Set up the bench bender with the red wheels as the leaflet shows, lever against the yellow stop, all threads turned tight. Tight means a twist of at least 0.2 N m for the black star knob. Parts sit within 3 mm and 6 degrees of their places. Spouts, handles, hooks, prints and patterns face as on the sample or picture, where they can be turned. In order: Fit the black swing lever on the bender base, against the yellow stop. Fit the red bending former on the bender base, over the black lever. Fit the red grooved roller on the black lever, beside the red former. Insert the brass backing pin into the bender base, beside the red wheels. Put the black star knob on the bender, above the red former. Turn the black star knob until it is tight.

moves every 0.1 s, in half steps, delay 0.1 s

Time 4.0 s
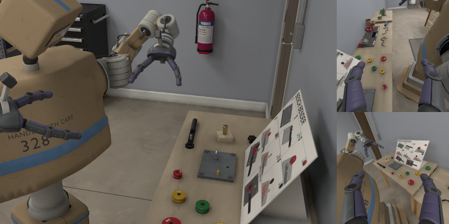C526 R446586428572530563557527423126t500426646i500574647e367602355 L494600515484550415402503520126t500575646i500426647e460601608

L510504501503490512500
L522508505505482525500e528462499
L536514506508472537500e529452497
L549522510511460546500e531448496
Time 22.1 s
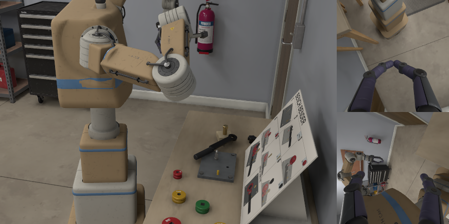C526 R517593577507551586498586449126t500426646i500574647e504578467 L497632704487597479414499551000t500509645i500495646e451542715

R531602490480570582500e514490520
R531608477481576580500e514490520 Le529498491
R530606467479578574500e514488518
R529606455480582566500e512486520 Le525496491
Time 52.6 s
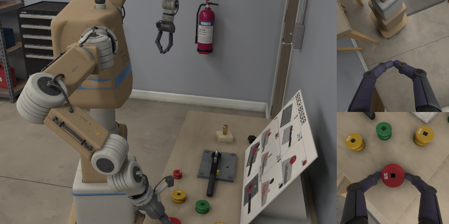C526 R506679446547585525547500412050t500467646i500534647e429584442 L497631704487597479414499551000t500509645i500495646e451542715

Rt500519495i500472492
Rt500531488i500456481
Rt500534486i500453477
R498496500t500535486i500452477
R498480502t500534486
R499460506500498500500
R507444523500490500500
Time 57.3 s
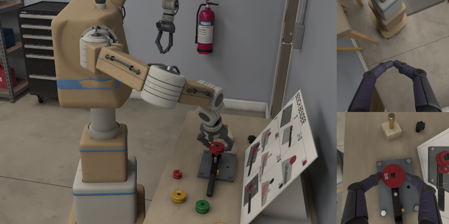C526 R547667531519585549593500464046t500470645i500532646e497582459 L497632704487597479414499551000t500509645i500495646e451542715

R496508498
R496508500
R496510500
R498508498
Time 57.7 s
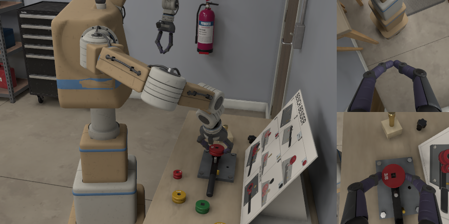C526 R547669531519585549593500464046t500470645i500532646e497583460 L497632704487597479414499551000t500509645i500495646e451542715

R498508498
R496508500500498500500 Li500503499
R496510500500496500500
R496510500500496500500
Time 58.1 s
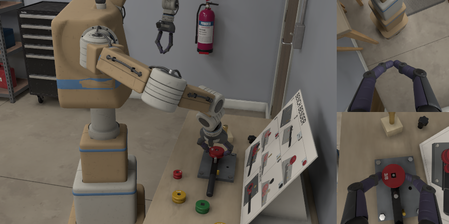C526 R547672531519585549594500465046t500470645i500532646e498584460 L497632704487597479414499551000t500509645i500495646e451542715

R496508498500496500500
R496508498
R496508498500498500500
R496508498
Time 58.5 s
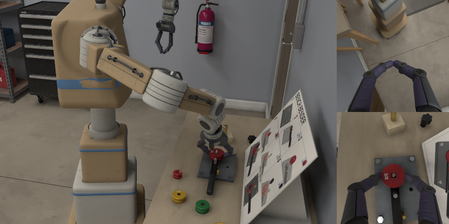C526 R547674531517585550594500467046t500470645i500532646e498586461 L497632704487597479414499551000t500509645i500495646e451542715

R496508500
R496498500 L494498497
hold
hold
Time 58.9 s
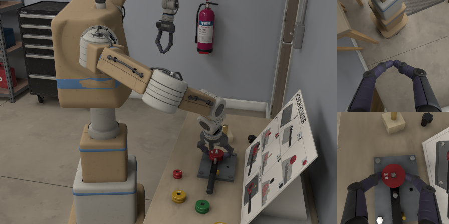C526 R547674531517585550595500467046t500470645i500533646e498586461 L497632704487597479414499551000t500509645i500495646e451542715

L494498499
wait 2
Rt500531488i500453478
Rt500516496i500475493
Rt500499500i500500501
Rt500498500i500502500
Rt500496500i500504500
Rt500492500i500507500
Rt500492500
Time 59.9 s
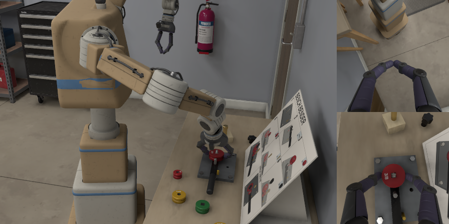C526 R547674531517585550595500467052t500467646i500536647e498586461 L497632704487597479414499551000t500509645i500495646e451542715

Rt500495500i500503500
hold
R496484498
R496458498
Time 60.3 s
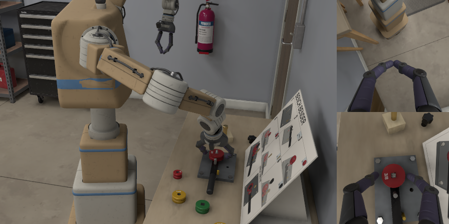C526 R547674531517585550595500467064t500460646i500540647e498586461 L497632704487597479414499551000t500509645i500495646e451542715

R493448495498498500500
R485454492
R466464478498496502500
R442476461496494502500t500501501i500499500
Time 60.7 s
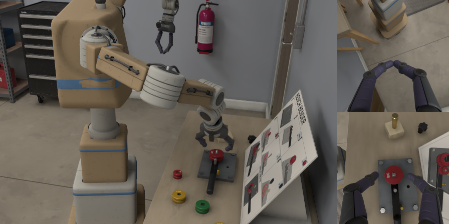C526 R546665530517585549595499468064t500460646i500540647e496581458 L497632704486597479414499551000t500509645i500495646e451542715

R423488449494492501500t500511501i500488500
R416496444494490501500t500509499i500486498 Lt500497499
R414502442494490503500t500504500i500496500
R414506440494492503500t500503499i500497499
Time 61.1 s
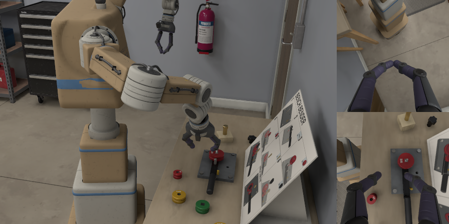C526 R531662520514587547596499473048t500467646i500532646e484579449 L497632704486597479414499551000t500508645i500495646e451542715

R422514447494492503500t500515497i500482496
R436522458496492504500t500501500i500499500
R457528471496494502500t500509498i500486497
R480530486t500494501i500508502
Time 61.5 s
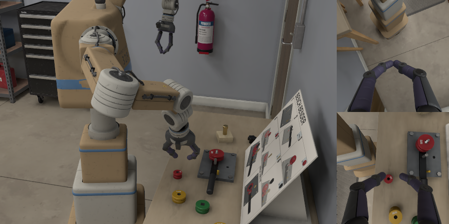C526 R515665509510589544598500479028t500476644i500521644e469580443 L497632704487597479414499551000t500508645i500495646e451542715

R492524497t500496501i500506502
hold
Rt500498501
Lt500498499
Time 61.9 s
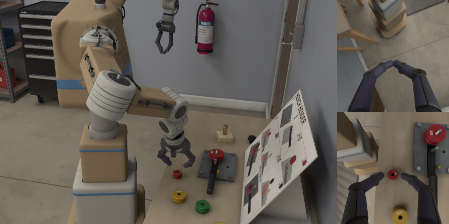C526 R512669507509590543598500480039t500471646i500527647e468581443 L497632704487597479414499551000t500508645i500495646e451542715

R498500500
hold
R498502500
R498514500
R498528500500500502500e537504512
R496534500e539506515
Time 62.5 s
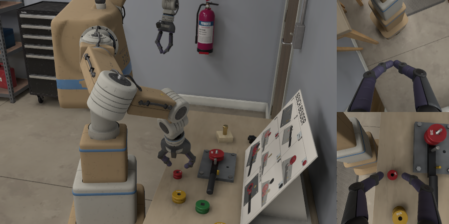C526 R513671507509590543598500480041t500471646i500528647e469582443 L497632704487597479414499551000t500508645i500495646e451542715

R498534498
R496526498
R496518500
hold
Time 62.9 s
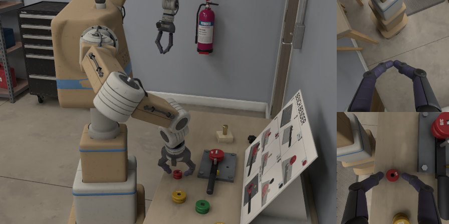C526 R513678507508590543598501480041t500471646i500528647e472583444 L497632704487597479414499551000t500508645i500495646e451542715

hold
Rt500501500i500498500
Rt500505500i500495500
Ri500495500
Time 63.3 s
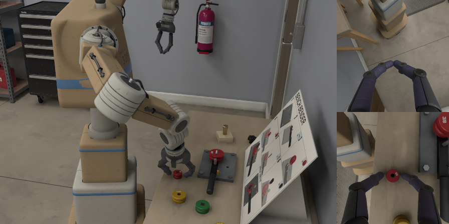C526 R513679507508590543598501480039t500471646i500528647e473583445 L497632704487597479414499551000t500508645i500495646e451542715

Rt500505500i500495500
Rt500505500i500495500
Rt500505500i500495500
Rt500502500i500494500
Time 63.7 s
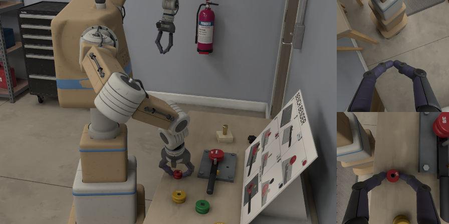C526 R513679507508590543598500480028t500478646i500522647e473583445 L497632704487597479414499551000t500508645i500495646e451542715

Rt500507497i500488496
Rt500520491i500471486
Rt500531484i500458474
Rt500532483i500457472
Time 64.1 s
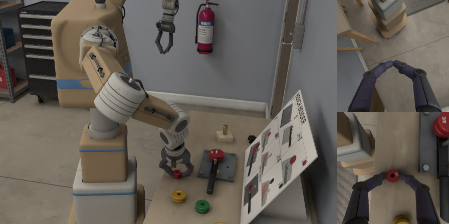C526 R513679507508590543598500480023t500479645i500519646e473583445 L497632704487597479414499551000t500508645i500495646e451542715

R498488500i500457473
R498472500 Li500504498
R511456505500502500500t500531484 Lt500497499
R532442516500506500500
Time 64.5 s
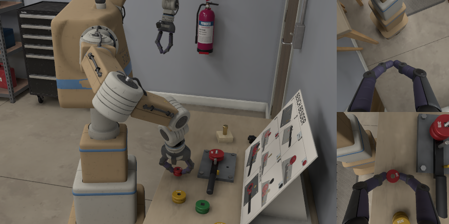C526 R513675507508590543598501480022t500480645i500519646e472582444 L497632704487597479414499551000t500508645i500495646e451542715

R555442527500510500500 Li500504499
R575454533500512500500
R586466536500512500500e589484545
R588478538500512500500e588486555 Lt500498499
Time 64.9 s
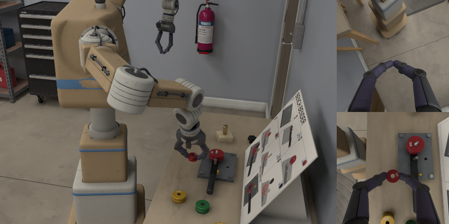C526 R527664513511590542596501473022t500480645i500519646e479580447 L497632704487597479414499551000t500508645i500495646e451542715

R578488535500512498500e581492552
R561500529500512498500
R540514517 Li500503498
R515524506500504500500
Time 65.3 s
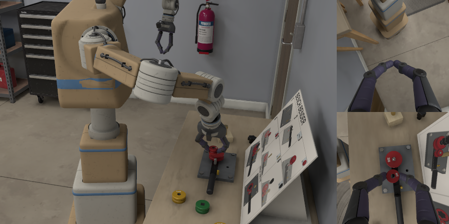C526 R544663520515590541594500465022t500480645i500519646e493577455 L497632704487597479414499551000t500509645i500495646e451542715

R500522500
R496510500
R496502498
R496500498500500498500
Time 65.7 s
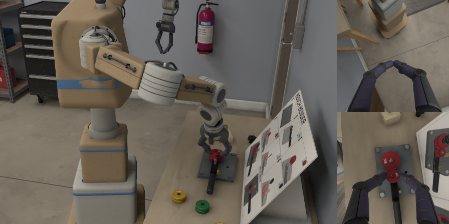C526 R545666521515590541593501464022t500480645i500519646e495579457 L497632704487597479414499551000t500508645i500495646e451542715

hold
R496498500
R496500502
R496502502
R496506502
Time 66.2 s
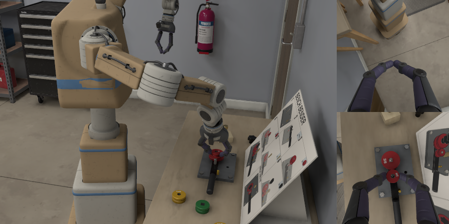C526 R545667521516590541593500464022t500480645i500519646e495580457 L497632704487597479414499551000t500508645i500495646e451542715

R498508500
R498510498
R496510498
R496510500
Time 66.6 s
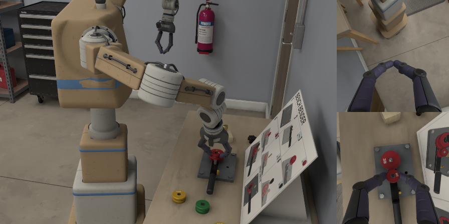C526 R545668521516590541593500464022t500480645i500519646e495580458 L497632704487597479414499551000t500508645i500495646e451542715

R496508500
R496508500
R496510500
R496510500
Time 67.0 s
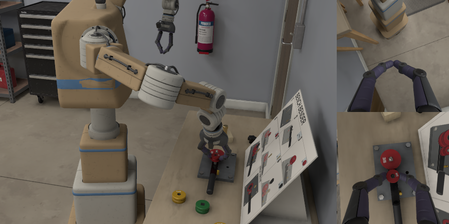C526 R545671521516590541593500464022t500480645i500519646e496582458 L497632704487597479414499551000t500508645i500495646e451542715

R496510500
R496510500
R496508500
R496508500
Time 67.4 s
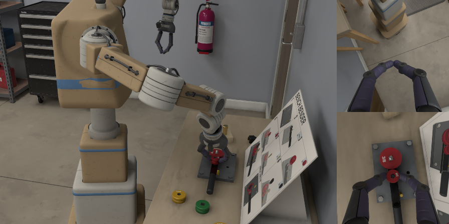C526 R545673521516590541593500464022t500480645i500519646e496583458 L497632704487597479414499551000t500508645i500495646e451542715

R496510500
hold
R496502498
hold
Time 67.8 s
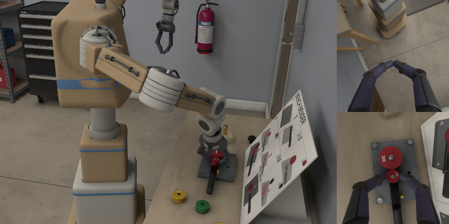C526 R545675521516590541593500464022t500480645i500519646e496584459 L497632704487597479414499551000t500508645i500495646e451542715

hold
R498504498
Rt500524490i500465482
Rt500508497i500487496
Rt500499500i500501500
Rt500497500i500503500
Rt500496500i500505500
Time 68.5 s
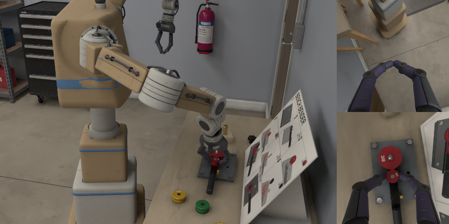C526 R546675521516590541593500464024t500478645i500520646e496584459 L497632704487597479414499551000t500508645i500495646e451542715

Rt500492500i500508500
hold
Rt500497501 Li500503499
R496494500
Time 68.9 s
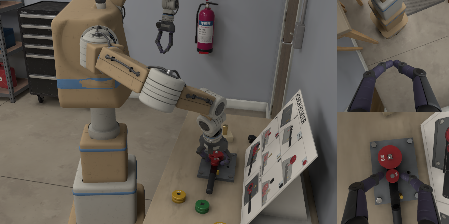C526 R546675521516590541593500464039t500471645i500527646e496584459 L497632704487597479414499551000t500508645i500495646e451542715

R496476500
R494454497
R489436489
R483428476t500505500i500496501e489464487
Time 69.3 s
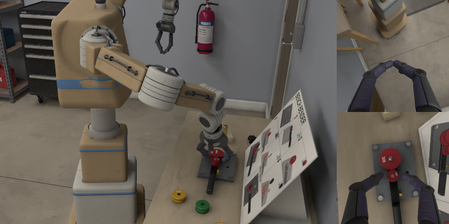C526 R545670521516590541593500464041t500471646i500529646e495582458 L497632704486597479414499551000t500508645i500495646e451542715

R475432457
R465446440i500495500
R461464435t500504499i500495499
R463474437t500501500i500498500
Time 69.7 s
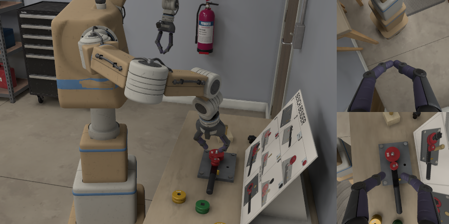C526 R540656512516590541593500463033t500476646i500525647e485575450 L497632704486597479414499551000t500508645i500495646e451542715

R471484452 Li500504499
R480492467t500499500
R488496482t500499500
R495498495
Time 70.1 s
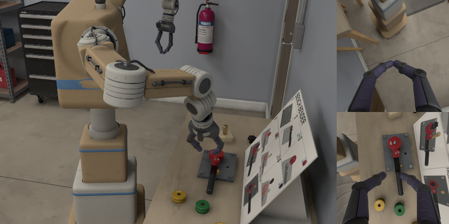C526 R535652501516590541593500464030t500477646i500523647e475576445 L497632704487597479414499551000t500508645i500495646e451542715

hold
hold
hold
R498500502498496498500
R500500504496490496500
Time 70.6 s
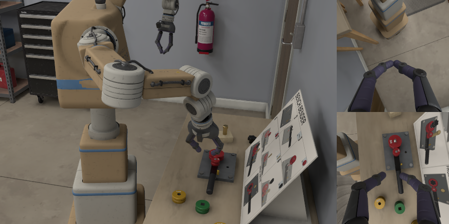C526 R534652501516590541593500464031t500476646i500524647e475576445 L497632704487597479414499551000t500509645i500495646e451542715

R501498506495482491500
R503498508493476489500
R505498511491468487500
R507498513488460482500
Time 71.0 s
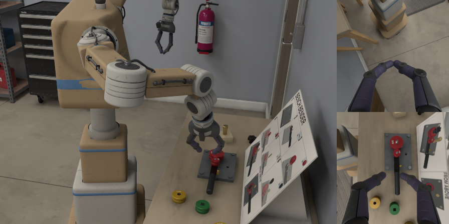C526 R535652502516590540597494476031t500476646i500524647e476575446 L497632704487597479414499551000t500509645i500495646e451542715

R508498515486454480500
R510498519486446478500
R513498524485440476500
R513500526483436474500
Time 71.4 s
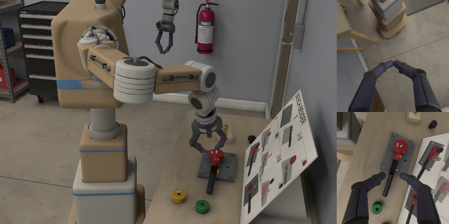C526 R538652505515592536597479512031t500476646i500524647e482574448 L497632704487597479414499551000t500509645i500495646e451542715

R513498528479426471500
R513498530479420471500 Li500503498
R514498534479416469500
R514498536477412469500
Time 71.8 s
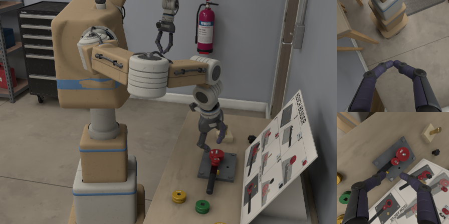C526 R542652511516594531571467563031t500476646i500524647e489572453 L497632704487597479414499551000t500509645i500495646e451542715

R513496540475408469500 Li500503499
R513496542473404469500
R511496546473400469500e550496552
R511496548473398469500e548502554
